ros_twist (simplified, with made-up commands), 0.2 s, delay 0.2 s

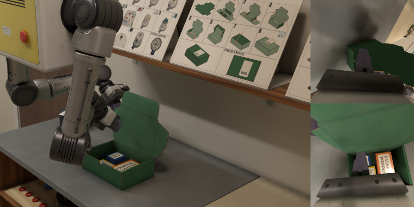R 298 31 164, 71 1 -71, 2 -100 0, 0. L 408 149 156, 1 -64 -77, 1 -77 64, 0. Base. Camera -735 -1294 855, 64 69 -34, 74 -68 1

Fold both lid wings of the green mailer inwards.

right_twist: {linear: {x: 0.002, y: 0.001, z: 0.002}, angular: {x: 0.00, y: 0.00, z: 0.00}}
right_gripper: {position: 0.000}
left_twist: {linear: {x: -0.110, y: 0.003, z: 0.001}, angular: {x: 0.00, y: 0.00, z: 0.00}}
left_gripper: {position: 0.000}
cmd_vel: {linear: {x: 0.000, y: 0.000}, angular: {z: 0.00}}
